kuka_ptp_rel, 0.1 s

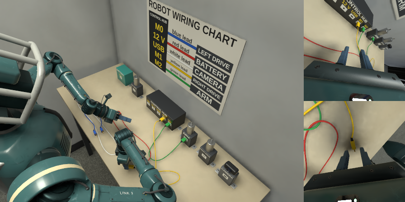R joints 59 28 -90 111 60 -88 -48, 336 -63 37, -1 -2 -100, -74 -67 2, 34. L joints 79 51 -118 126 -1 -48 -44, 449 107 122, 70 -40 -58, 1 -82 57, 34. Torso joints 496. Base. Camera 123 -541 954, 43 57 -70, 80 -61 0

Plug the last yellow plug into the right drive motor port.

R: PTP_REL {A1 -0.46, A2 -0.15, A3 -0.37, A4 -0.71, A5 -0.56, A6 0.64, A7 -0.26}
